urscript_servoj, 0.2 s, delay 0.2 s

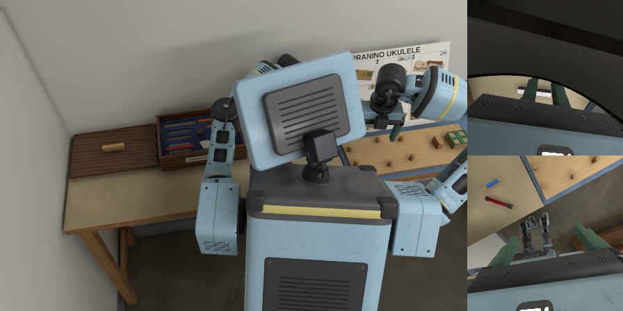R joints -3 136 82 119 -41 98 -104, 322 -174 272, 0 0 -100, 0 -100 0, 110. L joints 128 6 -92 52 -85 93 -120, 644 60 47, 0 0 -100, 24 -97 0, 26. Torso joints 333. Base. Camera -486 137 1183, 62 7 -79, 8 -100 -3
servoj([-0.0446, 2.3764, 1.4240, 2.0792, -0.7094, 1.7019, -1.8204]) # right
rq_move(0) # right
servoj([2.2314, 0.1096, -1.6014, 0.9092, -1.4809, 1.6181, -2.1008]) # left
rq_move(195) # left
set_torso([0.333])
set_base([0.000, 0.000, 0.0000])

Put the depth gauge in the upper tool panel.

servoj([2.1993, 0.1189, -1.6127, 0.9319, -1.4975, 1.5852, -2.0882]) # left
set_base([0.000, 0.000, 0.0001])
